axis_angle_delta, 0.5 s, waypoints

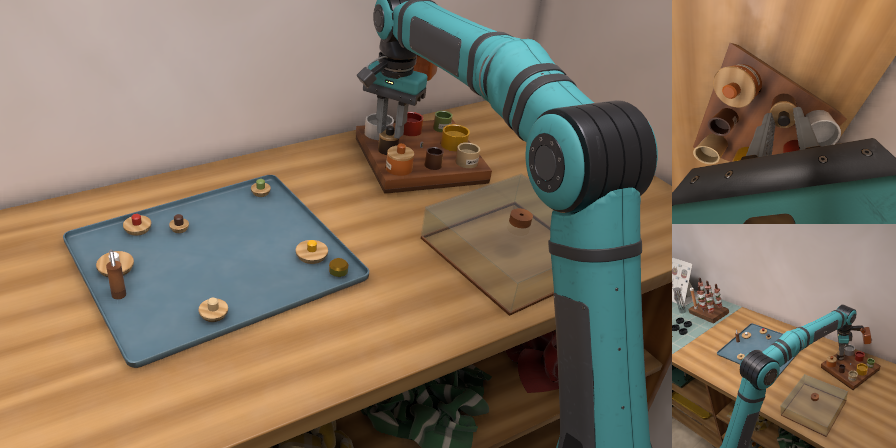R 856 159 81, -1 0 -100, 63 78 0, 28. Base. Camera -353 460 748, 80 -13 -59, -13 -99 4

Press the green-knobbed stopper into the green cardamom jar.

position: -1.1 2.8 4.0; rotation: -0.76 -0.65 -0.03 0.5; gripper: 3.2
base: 0.0 0.0 0.0
